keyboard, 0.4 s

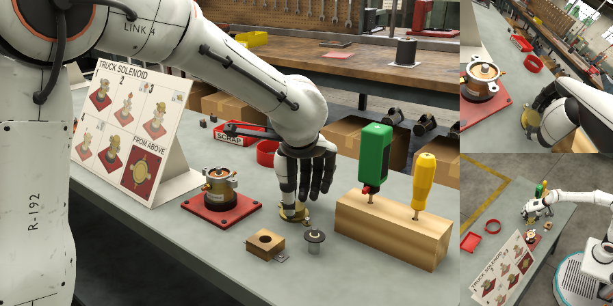R 113 463 761, 0 100 3, 30 -3 95, 45, tips 21 33 177, 30 99 178, 5 100 178, -18 100 173, -39 103 155. Base. Camera 499, -2 42 91, 100 4 0

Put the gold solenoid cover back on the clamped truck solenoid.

> f10
